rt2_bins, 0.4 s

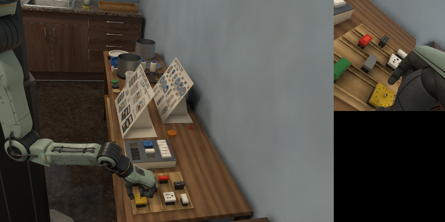R 396 374 54, 1 2 -100, 38 92 3, 32, tips 20 20 148, 19 92 150, 8 52 90, -13 48 80. Base. Camera 1085 -116 927, -67 55 -49, 58 81 12

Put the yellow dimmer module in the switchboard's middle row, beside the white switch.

0 128 128 118 127 127 128 183 128 128 128 128 128 128 128 128 128 128 128 128 128 128 128
